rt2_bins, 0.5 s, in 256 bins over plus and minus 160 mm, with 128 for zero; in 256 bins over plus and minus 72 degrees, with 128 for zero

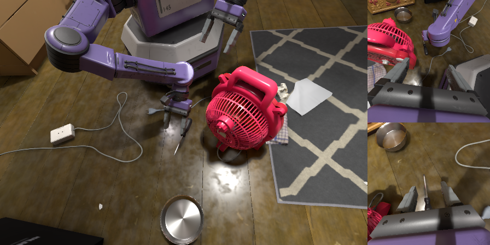R 465 -252 104, 37 -48 -79, -79 -62 1, 60. L 371 -4 317, 19 -64 -74, -96 -29 0, 94. Camera 807 -334 720, -48 18 -86, 50 86 -10

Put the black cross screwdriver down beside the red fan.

1 128 128 128 128 128 128 93 128 128 128 128 128 128 0
